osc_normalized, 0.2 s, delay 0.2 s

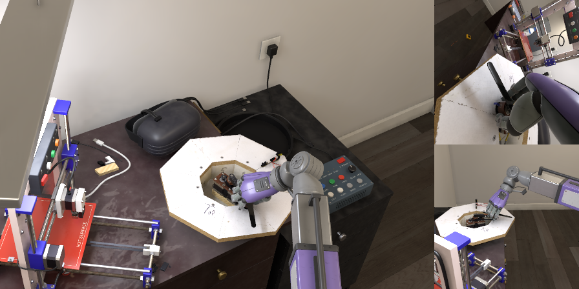R 644 -249 110, 38 -16 -91, 33 94 -3, 25, tips 15 27 122, 21 67 123, 4 67 123, -12 67 120, -28 69 108. Camera -212 542 1441, 57 -44 -70, -54 -84 9

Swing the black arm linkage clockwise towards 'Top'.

[0.004, 0.022, 0.002, 0.014, 0.001, -0.014, 0.82, 0.003, 0.011, -0.006, 0.000, -0.007, -0.003, 0.000, -0.015, -0.006, 0.000, 0.000, 0.000, 0.000, 0.000, 0.000]
